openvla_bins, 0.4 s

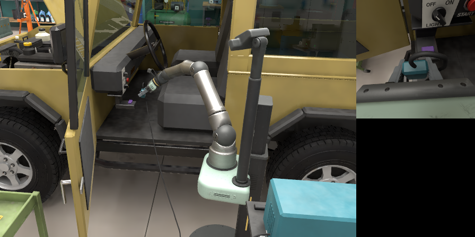R -244 -166 2137, -79 52 33, 9 -43 90, 44. Base. Camera 1802, 3 -90 -43

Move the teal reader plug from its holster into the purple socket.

81 124 159 127 127 127 78 128 128 128
